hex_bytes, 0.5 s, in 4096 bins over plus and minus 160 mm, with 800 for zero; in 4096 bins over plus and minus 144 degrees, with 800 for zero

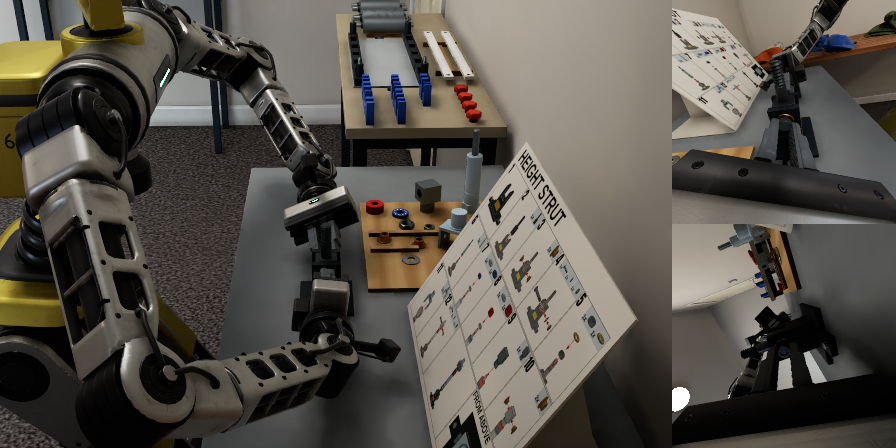R -16 611 985, -2 7 100, -12 99 -7, 17. L -16 615 1074, 11 21 -97, -92 40 -2, 16. Base. Camera 669, 0 46 89, 100 0 0

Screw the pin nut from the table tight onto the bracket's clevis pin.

7FF7FE8047FC7FE858E088027F67FA8117FE83FFFF800800800
